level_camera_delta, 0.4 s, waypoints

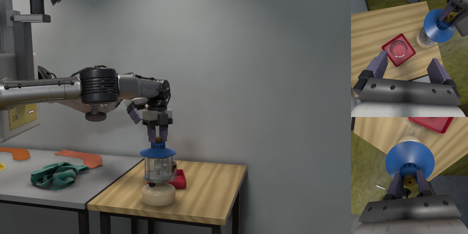R -65 330 1423, 0 100 0, 84 0 54, 33. L -116 288 1611, 49 77 -41, -64 0 -77, 94. Base. Camera 562, 0 18 98, 100 1 0

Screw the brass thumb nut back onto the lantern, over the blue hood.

R500480499500500500558 L500500500 B500500500
